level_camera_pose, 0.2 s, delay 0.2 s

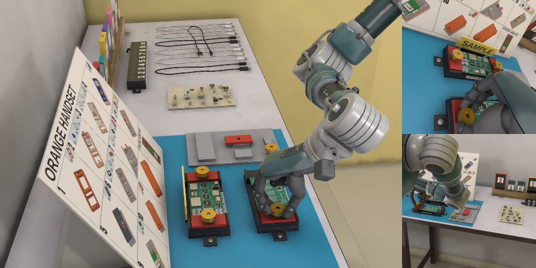R 125 570 640, 0 100 -1, -89 0 45, 18, tips 17 30 124, 24 62 124, 5 64 125, -10 42 56, -22 42 51. Base. Camera 616, -1 54 84, 100 2 0
R531642410500600499411500545018t500500500i500500500m500500500r500500500l500500500 B500500500

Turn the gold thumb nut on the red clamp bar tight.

R531642410499600500401499513023t500497500i500504500m500504500
